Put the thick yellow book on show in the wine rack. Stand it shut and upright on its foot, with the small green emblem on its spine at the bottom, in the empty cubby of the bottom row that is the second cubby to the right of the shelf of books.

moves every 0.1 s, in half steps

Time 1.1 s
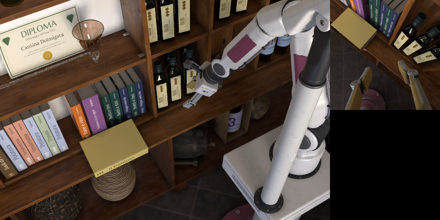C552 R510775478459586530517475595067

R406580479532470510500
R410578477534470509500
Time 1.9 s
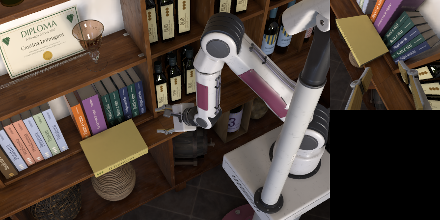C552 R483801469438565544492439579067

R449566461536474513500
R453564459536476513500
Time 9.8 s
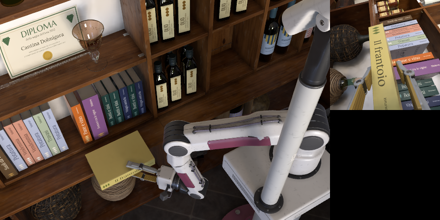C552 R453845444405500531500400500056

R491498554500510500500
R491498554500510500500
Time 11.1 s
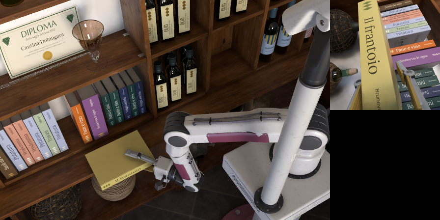C552 R451845456408500539500400500056

hold
R500498500500500500460
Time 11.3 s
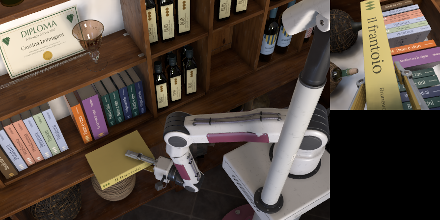C552 R451846456408500539500400500045

R498494500500500500490
R498494500500500500490
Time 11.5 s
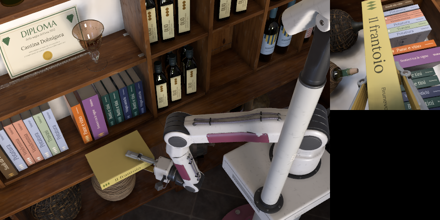C552 R451846456408500539500400500045

R498494500500500500490
hold
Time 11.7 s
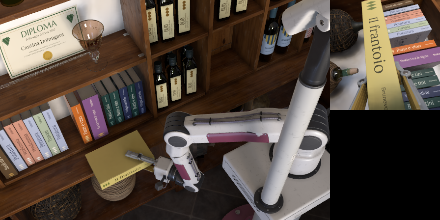C552 R451846456408501539499400500045

hold
hold
hold
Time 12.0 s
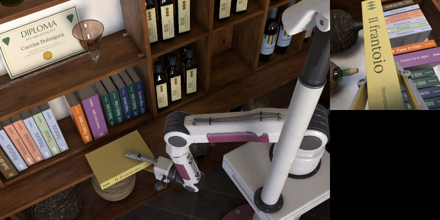C552 R451845456408501539499400500045

R500490500
R502480500500500500500
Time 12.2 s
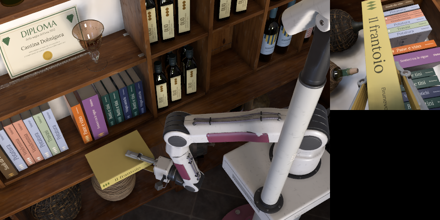C552 R451845456408501539499400500045

R510466504502500500500
R518454510504498500500
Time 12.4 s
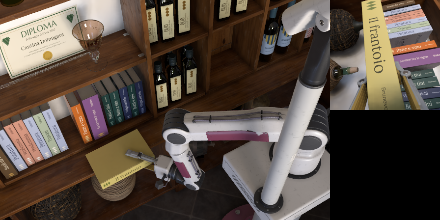C552 R453843456408504539496400500045

R532442523506498498500
R547434537508498496500
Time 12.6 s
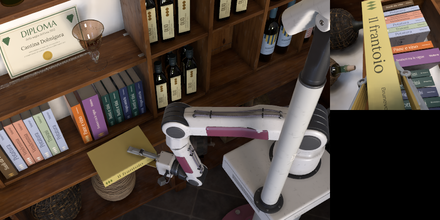C552 R455838458408506538493400498045

R567438553512498490500
R583446563514496488500
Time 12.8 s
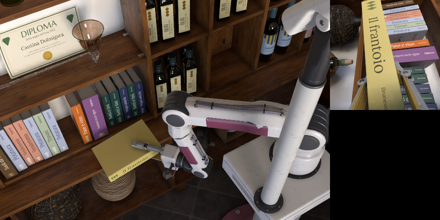C552 R459834461407508537490401495045

R595458571514496484500
R601460572514498484500
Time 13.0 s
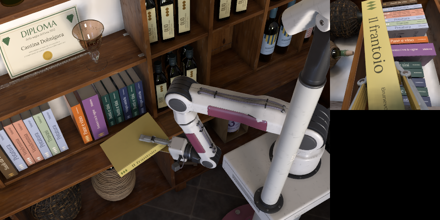C552 R470830468407514535481402490045

R605462572514500484500
R607462570514500486500
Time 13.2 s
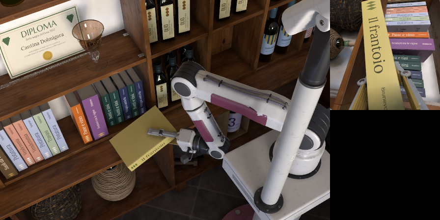C552 R479828474408519535474404486045

R609462568514500486500
R609462566514500486500
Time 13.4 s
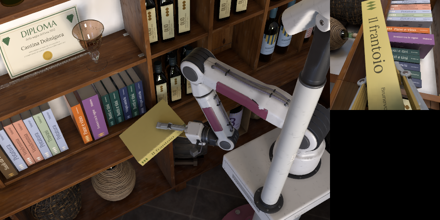C552 R488825480409524535469407482045

R611462564516500484500
R611462564516500484500
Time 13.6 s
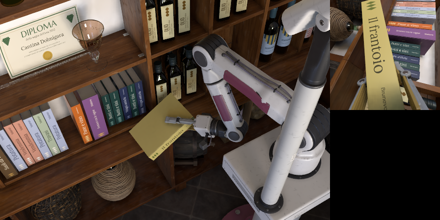C552 R495823484410527535464409479045

R611462562516500486500
R611462562516500486500
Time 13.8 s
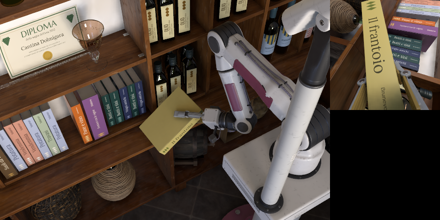C552 R507819490412532536457414473045

R611464560516500486500
R611462560518500484500
